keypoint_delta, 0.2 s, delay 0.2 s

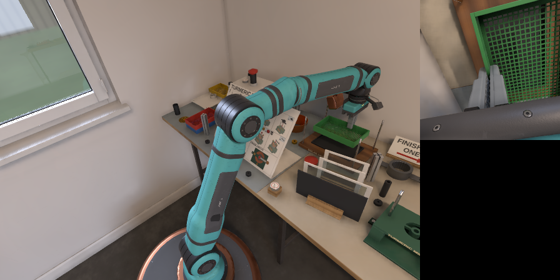R 516 641 826, 0 100 0, -81 0 -58, 3. Base. Camera 754, -9 60 79, 99 15 0

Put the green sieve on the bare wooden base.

R501544502496500502489498496
